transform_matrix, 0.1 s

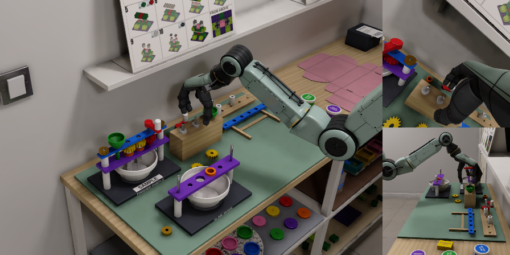R 724 -14 146, 2 -1 -100, 95 -30 2, 67, tips 19 12 149, 30 99 150, 8 98 150, -13 48 80. Base. Camera 115 1134 1000, 39 -72 -57, -87 -49 3
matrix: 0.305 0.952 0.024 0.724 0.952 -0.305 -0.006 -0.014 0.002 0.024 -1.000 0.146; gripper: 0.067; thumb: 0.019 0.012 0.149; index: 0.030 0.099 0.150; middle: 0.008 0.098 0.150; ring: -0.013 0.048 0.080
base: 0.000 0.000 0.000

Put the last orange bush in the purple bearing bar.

matrix: 0.406 0.913 0.030 0.750 0.914 -0.406 0.001 -0.014 0.013 0.028 -1.000 0.162; gripper: 0.056; thumb: 0.019 0.020 0.149; index: 0.030 0.094 0.150; middle: 0.008 0.093 0.150; ring: -0.013 0.048 0.079
